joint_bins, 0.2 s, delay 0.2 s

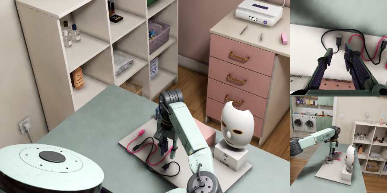R joints 48 107 -78 97 -67 102 -122, 704 30 910, -8 1 -100, 9 100 0, 31. Torso joints 555. Base. Camera -252 -547 2091, 64 45 -63, 54 -84 -4

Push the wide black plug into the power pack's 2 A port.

130 122 122 136 122 120 136 57 128 128 128 128
